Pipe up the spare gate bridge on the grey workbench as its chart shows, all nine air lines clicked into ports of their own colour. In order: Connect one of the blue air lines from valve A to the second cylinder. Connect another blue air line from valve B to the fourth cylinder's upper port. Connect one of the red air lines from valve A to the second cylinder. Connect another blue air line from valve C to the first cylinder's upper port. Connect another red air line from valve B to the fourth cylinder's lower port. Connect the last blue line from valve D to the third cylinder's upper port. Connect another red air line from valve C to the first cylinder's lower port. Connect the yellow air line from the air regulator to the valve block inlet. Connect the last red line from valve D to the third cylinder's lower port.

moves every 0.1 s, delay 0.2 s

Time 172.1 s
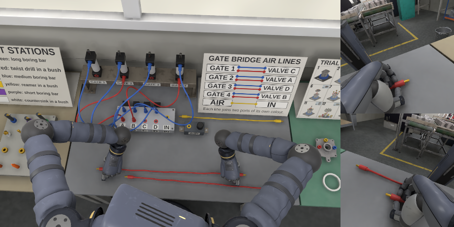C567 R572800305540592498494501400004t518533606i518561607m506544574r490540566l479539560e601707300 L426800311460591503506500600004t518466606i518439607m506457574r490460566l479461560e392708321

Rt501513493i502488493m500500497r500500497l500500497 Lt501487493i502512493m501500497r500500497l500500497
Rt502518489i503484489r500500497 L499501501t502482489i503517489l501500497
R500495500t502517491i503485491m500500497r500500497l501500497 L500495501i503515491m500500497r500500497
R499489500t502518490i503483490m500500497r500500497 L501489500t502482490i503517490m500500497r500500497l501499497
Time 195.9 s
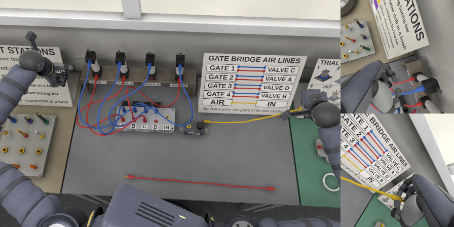C567 R617722348529596499505499600001t517536605i519558607m507545563r490543556l478542550e625694250 L402730392565565539570429503006t517468607i518437608m506457574r490460566l479461560e364683297

R487471486500500498500
R488472485499500499500t503515492i503485491r500500499
R488474485t503512494i502487493
R489477486500500501500t503509496i502490495m500500499
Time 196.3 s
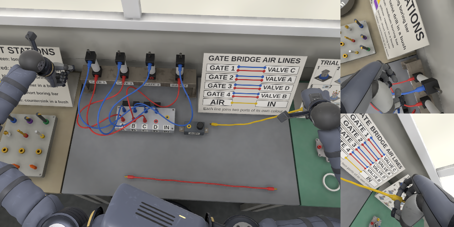C567 R612709342533594499505499600001t517536605i519558607m507545563r490543556l478542550e625693250 L402730392565565539570429503006t517468607i518437608m506457574r490460566l479461560e364683297

R491479486500500502500t502508496i501491495
R492481486499500503500
R491482486500500505500m500500501
R491482486500500505500
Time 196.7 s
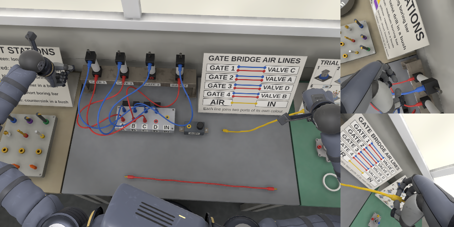C567 R607699336532595499505499600001t518535606i519558608m507545562r490543555l478542550e625692251 L402730392565565539570429503006t517468607i518437608m506457574r490460566l479461560e364683297

R492482485500500505500e499496498
R492482485500500505500e499494498
R493482485500500505500
R493484486500500505500
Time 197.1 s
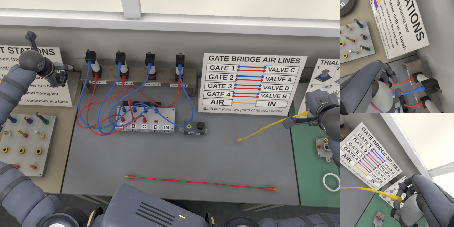C567 R603691330526597499505499600002t518535606i518558607m507545563r490543555l478542550e625691251 L402730392565565539570429503006t517468607i518437608m506457574r490460566l479461560e364683297

R495490492
hold
hold
hold
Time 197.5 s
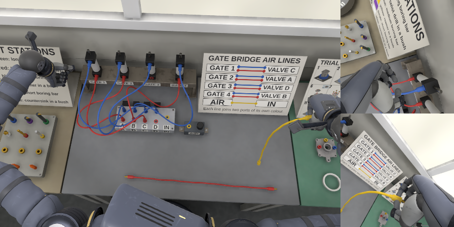C567 R600684324520598500505499600002t518535606i518558607m507545563r490543555l478542550e625689251 L402730392565565539570429503006t517468607i518437608m506457574r490460566l479461560e364683297

hold
hold
hold
hold
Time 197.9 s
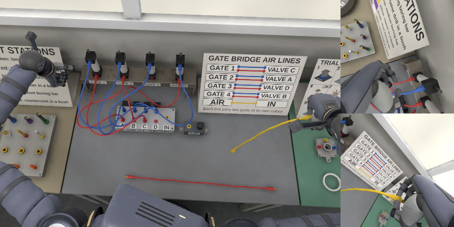C567 R600684324520598499505500600002t518535606i518558607m507545563r490543555l478542550e625689251 L402730392565565539570429503006t517468607i518437608m506457574r490460566l479461560e364683297

hold
R500500499500500501500
hold
hold
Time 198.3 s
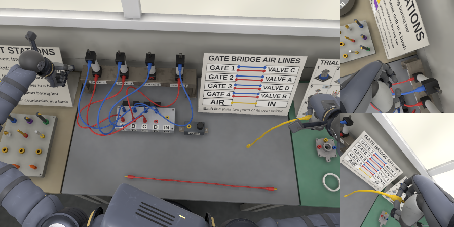C567 R600684324520598499505500600002t518535606i518558607m507545563r490543555l478542550e625689251 L402730392565565539570429503006t517468607i518437608m506457574r490460566l479461560e364683297

hold
hold
hold
hold
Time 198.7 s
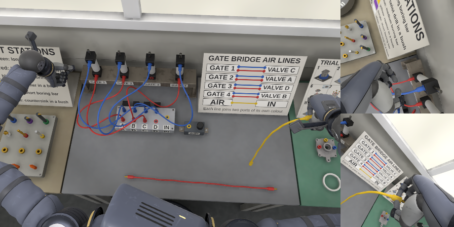C567 R600684324519598499505500600002t518535606i518558607m507545563r490543555l478542550e625689251 L402730392565565539570429503006t517468607i518437608m506457574r490460566l479461560e364683297

hold
hold
hold
hold
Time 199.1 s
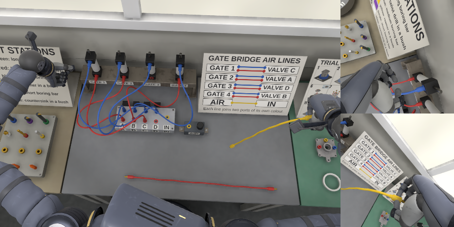C567 R600684324519598499505500600002t518535606i518558607m507545563r490543555l478542550e625689251 L402730392565565539570429503006t517468607i518437608m506457574r490460566l479461560e364683297

hold
hold
hold
hold
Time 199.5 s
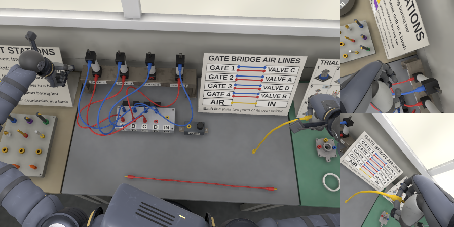C567 R600684324519598499505500600002t518535606i518558607m507545563r490543555l478542550e625689251 L402730392565565539570429503006t517468607i518437608m506457574r490460566l479461560e364683297

hold
hold
hold
hold
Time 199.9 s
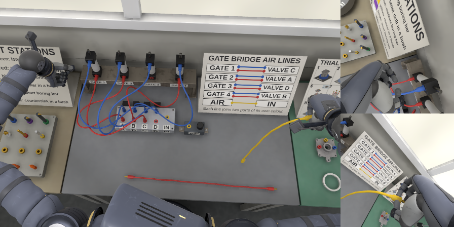C567 R600684324519598499505500600002t518535606i518558607m507545563r490543555l478542550e625689251 L402730392565565539570429503006t517468607i518437608m506457574r490460566l479461560e364683297

hold
hold
hold
hold
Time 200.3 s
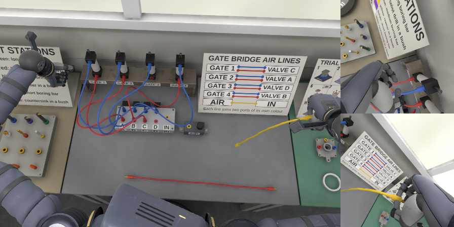C567 R600684324519598499505500600002t518535606i518558607m507545563r490543555l478542550e625689251 L402730392565565539570429503006t517468607i518437608m506457574r490460566l479461560e364683297

hold
hold
hold
hold
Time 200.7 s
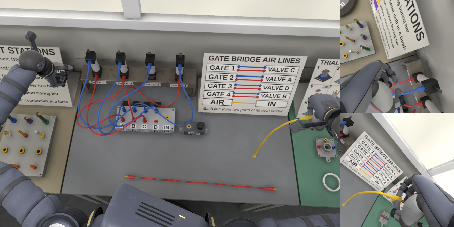C567 R600684324519598499505500600002t518535606i518558607m507545563r490543555l478542550e625689251 L402730392565565539570429503006t517468607i518437608m506457574r490460566l479461560e364683297

hold
hold
hold
hold
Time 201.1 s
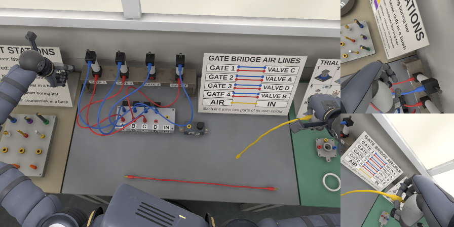C567 R600684324519598499505500600002t518535606i518558607m507545563r490543555l478542550e625689251 L402730392565565539570429503006t517468607i518437608m506457574r490460566l479461560e364683297

hold
hold
hold
hold
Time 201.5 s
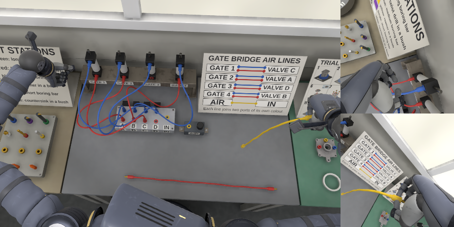C567 R600684324519598499505500600002t518535606i518558607m507545563r490543555l478542550e625689251 L402730392565565539570429503006t517468607i518437608m506457574r490460566l479461560e364683297

Rt501508497
hold
hold
hold
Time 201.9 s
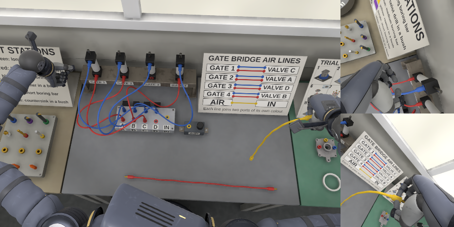C567 R600684324519598499505500600002t518535606i518558607m507545563r490543555l478542550e625689251 L402730392565565539570429503006t517468607i518437608m506457574r490460566l479461560e364683297

hold
hold
hold
hold
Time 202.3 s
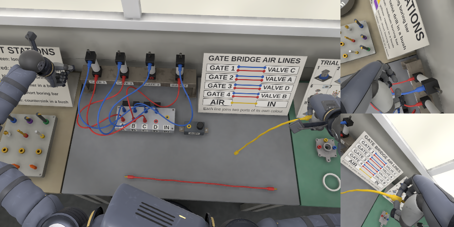C567 R600684324519598499505500600002t518535606i518558607m507545563r490543555l478542550e625689251 L402730392565565539570429503006t517468607i518437608m506457574r490460566l479461560e364683297

hold
hold
hold
hold
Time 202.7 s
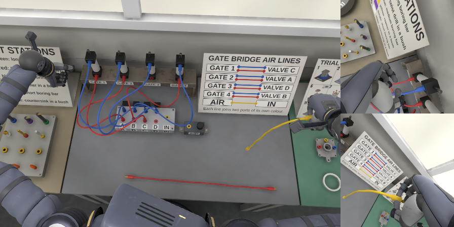C567 R600684324519598499505500600002t518535606i518558607m507545563r490543555l478542550e625689251 L402730392565565539570429503006t517468607i518437608m506457574r490460566l479461560e364683297

hold
hold
hold
hold
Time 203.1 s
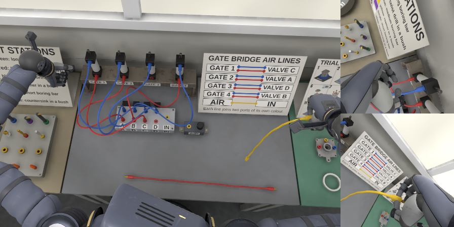C567 R600684324519598499505500600002t518535606i518558607m507545563r490543555l478542550e625689251 L402730392565565539570429503006t517468607i518437608m506457574r490460566l479461560e364683297

hold
hold
hold
hold
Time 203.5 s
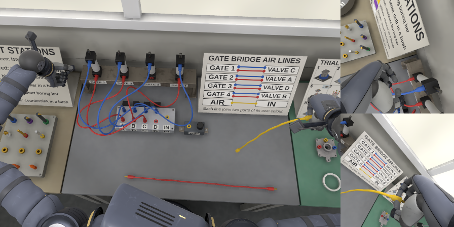C567 R600684324519598499505500600002t518535606i518558607m507545563r490543555l478542550e625689251 L402730392565565539570429503006t517468607i518437608m506457574r490460566l479461560e364683297

hold
hold
hold
hold
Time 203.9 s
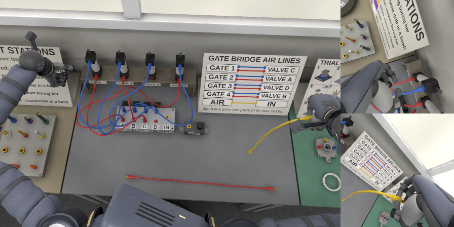C567 R600684324519598499505500600002t518535606i518558607m507545563r490543555l478542550e625689251 L402730392565565539570429503006t517468607i518437608m506457574r490460566l479461560e364683297

hold
hold
hold
hold
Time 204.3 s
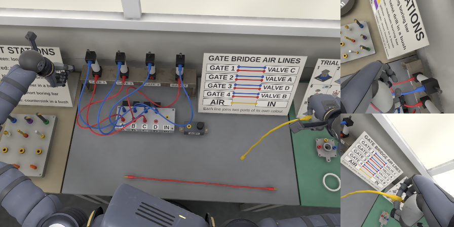C567 R600684324519598499505500600002t518535606i518558607m507545563r490543555l478542550e625689251 L402730392565565539570429503006t517468607i518437608m506457574r490460566l479461560e364683297

hold
hold
hold
hold
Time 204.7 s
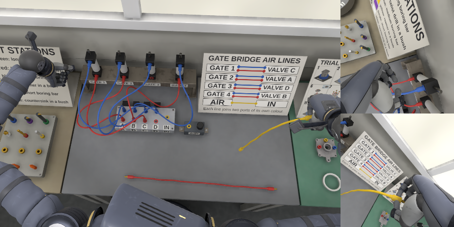C567 R600684324519598499505500600002t518535606i518558607m507545563r490543555l478542550e625689251 L402730392565565539570429503006t517468607i518437608m506457574r490460566l479461560e364683297

hold
hold
hold
hold
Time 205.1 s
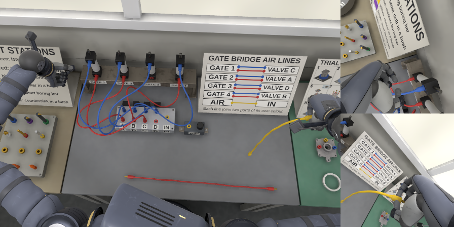C567 R600684324519598499505500600002t518535606i518558607m507545563r490543555l478542550e625689251 L402730392565565539570429503006t517468607i518437608m506457574r490460566l479461560e364683297

hold
hold
hold
hold
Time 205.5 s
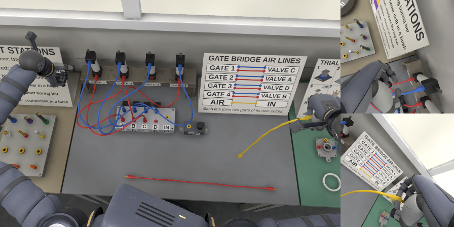C567 R600684324519598499505500600002t518535606i518558607m507545563r490543555l478542550e625689251 L402730392565565539570429503006t517468607i518437608m506457574r490460566l479461560e364683297

hold
hold
hold
hold
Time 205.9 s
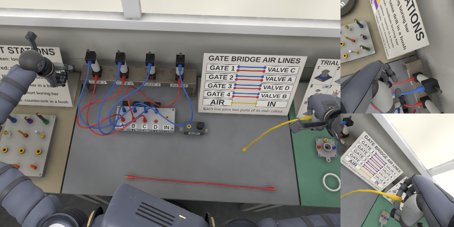C567 R600684324519598499505500600002t518535606i518558607m507545563r490543555l478542550e625689251 L402730392565565539570429503006t517468607i518437608m506457574r490460566l479461560e364683297

hold
hold
hold
hold
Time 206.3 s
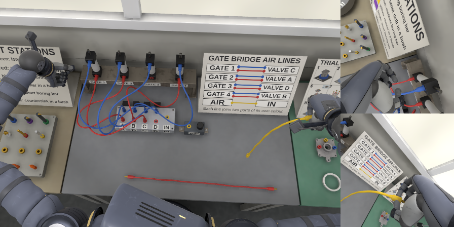C567 R600684324519598499505500600002t518535606i518558607m507545563r490543555l478542550e625689251 L402730392565565539570429503006t517468607i518437608m506457574r490460566l479461560e364683297

hold
hold
hold
hold
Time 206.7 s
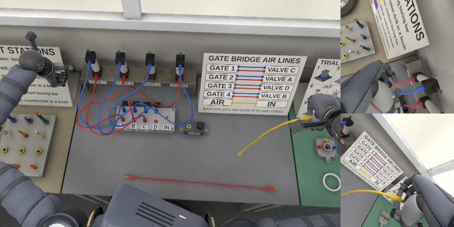C567 R600684324519598499505500600002t518535606i518558607m507545563r490543555l478542550e625689251 L402730392565565539570429503006t517468607i518437608m506457574r490460566l479461560e364683297

hold
hold
R483499501
R465499502
